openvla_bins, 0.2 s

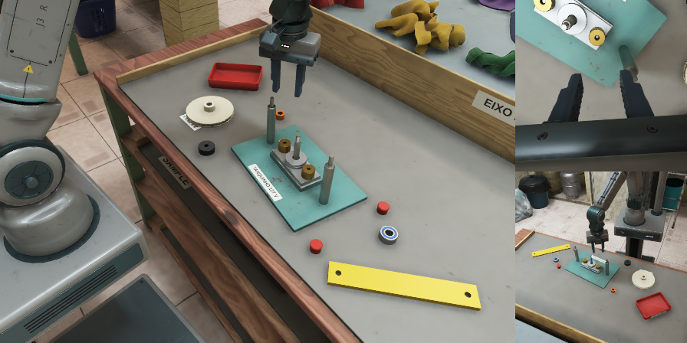R 63 -178 827, 1 71 71, -92 -27 28, 39. Base. Camera 661, 0 -71 -70

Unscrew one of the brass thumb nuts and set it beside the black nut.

128 149 136 128 131 131 89 128 128 128
